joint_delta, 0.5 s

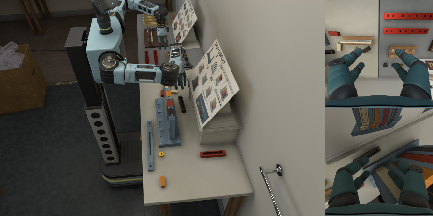R joints 83 9 -99 89 75 -102 -166, 433 -43 173, 8 -39 -92, -39 -86 34, 41, tips 18 -29 132, 19 29 131, -19 29 131, -19 -29 131. L joints 110 87 -112 131 89 -88 -46, 354 321 239, -1 0 -100, 0 100 0, 69, tips 18 43 131, 19 -43 131, -19 -43 131, -19 43 131. Torso joints 783. Base. Camera 261 -1155 1180, 3 68 -73, 100 -9 -4

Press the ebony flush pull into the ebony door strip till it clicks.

R447532448479471612583499t500500500i500500500m500500500r500500500 L499500499500499502499499t500501500i500500500m500500500r500501500 T501 B500500500
